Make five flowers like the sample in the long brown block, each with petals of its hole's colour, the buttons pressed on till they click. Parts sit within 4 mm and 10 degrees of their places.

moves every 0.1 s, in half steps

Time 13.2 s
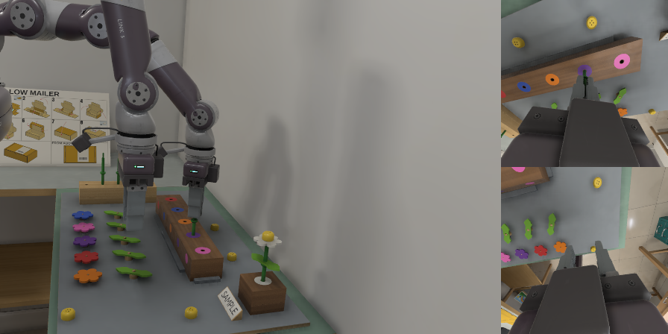C514 R449584441499600500535500406041e427460437 L473600501500600500489500401007e418500507

hold
L498498501500500500532
hold
hold
hold
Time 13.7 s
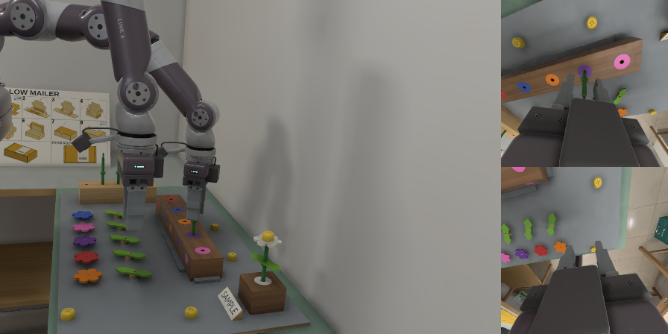C514 R449584441499600500535500406041e427460437 L473600501500600500489500401039e418500507

L496486501
L496468501
L496450501
L496432501
L484444495
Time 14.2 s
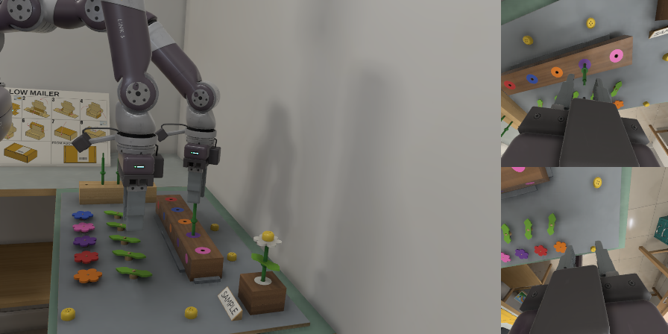C514 R449584441499600500535500406041e427460437 L472588501501600500489500401039e416491507

L460482488500502500500
L439520479
L425546474500504500500
L418562472
L421566472500504500500
